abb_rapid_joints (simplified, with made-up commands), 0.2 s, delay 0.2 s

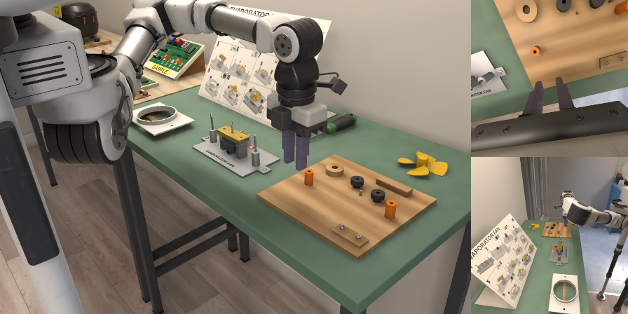R joints -48 108 80 130 70 86 -83, 570 -125 84, 0 1 -100, -1 -100 -1, 23. Torso joints 584. Base. Camera 96 -648 483, 48 73 -48, 82 -57 -6
MoveAbsJ [-47.5,108.2,80.3,130.0,70.0,85.9,-83.0], v10, fine, tool0;
g_MoveTo 23.4;
Set_torso [584.4];
Set_base [0.0,0.0,0.0];

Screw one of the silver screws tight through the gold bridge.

MoveAbsJ [-30.2,107.8,86.1,124.6,73.3,82.9,-128.9], v400, fine, tool0;
Set_torso [585.7];
